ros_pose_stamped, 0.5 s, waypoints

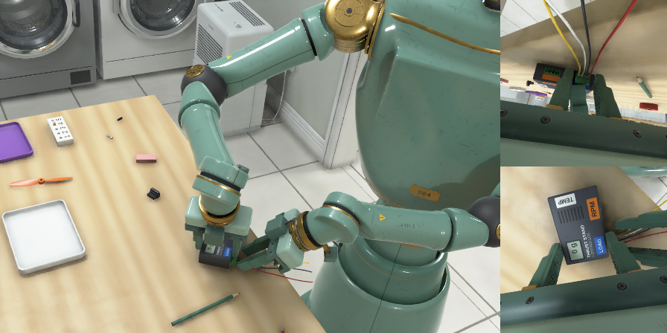R 435 -339 836, -25 -5 -97, -19 98 0, 59. L 426 -280 825, 12 -70 -70, 98 17 0, 28. Camera 1184 -91 1658, -76 -21 -62, -35 93 12
right_pose: {position: {x: 0.4347, y: -0.3388, z: 0.8361}, orientation: {x: 0.096, y: -0.987, z: 0.011, w: 0.127}}
right_gripper: {position: 0.0594}
left_pose: {position: {x: 0.4256, y: -0.2805, z: 0.8249}, orientation: {x: 0.592, y: 0.708, z: -0.249, w: 0.294}}
left_gripper: {position: 0.0282}

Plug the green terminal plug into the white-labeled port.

right_pose: {position: {x: 0.4349, y: -0.3392, z: 0.8364}, orientation: {x: 0.096, y: -0.987, z: 0.010, w: 0.128}}
right_gripper: {position: 0.0465}
left_pose: {position: {x: 0.4278, y: -0.2891, z: 0.8203}, orientation: {x: 0.593, y: 0.709, z: -0.246, w: 0.293}}
